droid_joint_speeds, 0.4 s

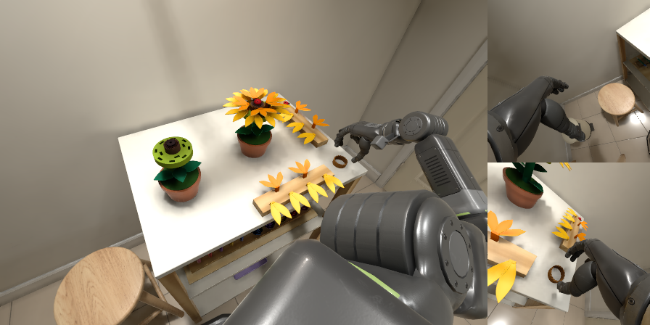R joints 133 145 -107 102 77 -63 -24, 167 -666 865, 11 -3 -99, 94 -33 12, 55, tips 15 12 124, 24 82 125, 7 81 126, -10 41 66, -22 39 60. L joints 97 69 -65 125 81 -86 46, 414 259 1096, 0 -1 -100, -99 17 0, 96, tips 15 12 123, 21 -106 124, 4 -106 125, -13 -107 122, -28 -104 102. Torso joints 276. Base. Head -47 46. Camera 70 -60 1365, 44 -50 -74, -73 -69 4

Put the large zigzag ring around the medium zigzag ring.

[-0.08, -0.01, -0.09, -0.06, 0.07, 0.15, -0.09, 0.43, 0.000, 0.000, 0.000, 0.000, 0.000, 0.000, 0.000, 0.000, 0.000, 0.000, 0.000, 0.000, 0.000, 0.000, 0.000, 0.00, 0.00, 0.00, 0.00, 0.00, 0.00, 0.00, 0.00, 0.000, 0.000, 0.000, 0.000, 0.000, 0.000, 0.000, 0.000, 0.000, 0.000, 0.000, 0.000, 0.000, 0.000, 0.000, -0.001, 0.000, 0.000, 0.000, 0.00, 0.00]
